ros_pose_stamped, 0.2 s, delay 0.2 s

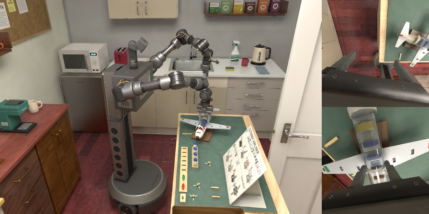R 591 5 126, 1 0 -100, 100 -6 1, 53. L 524 355 323, 0 0 -100, 0 -100 0, 110. Base. Camera 849 -1615 1080, -31 83 -46, 94 33 -2
right_pose: {position: {x: 0.5915, y: 0.0049, z: 0.1262}, orientation: {x: 0.727, y: 0.686, z: 0.002, w: 0.002}}
right_gripper: {position: 0.0533}
left_pose: {position: {x: 0.5241, y: 0.3546, z: 0.3231}, orientation: {x: 1.000, y: 0.000, z: 0.000, w: 0.000}}
left_gripper: {position: 0.1100}
base: {forward: 0.0000, left: 0.0000, turn_left: 0.000}

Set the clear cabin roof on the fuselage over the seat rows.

right_pose: {position: {x: 0.5914, y: 0.0035, z: 0.1110}, orientation: {x: 0.724, y: 0.690, z: 0.000, w: -0.002}}
right_gripper: {position: 0.0449}
left_pose: {position: {x: 0.5241, y: 0.3545, z: 0.3231}, orientation: {x: 1.000, y: 0.000, z: 0.000, w: 0.000}}
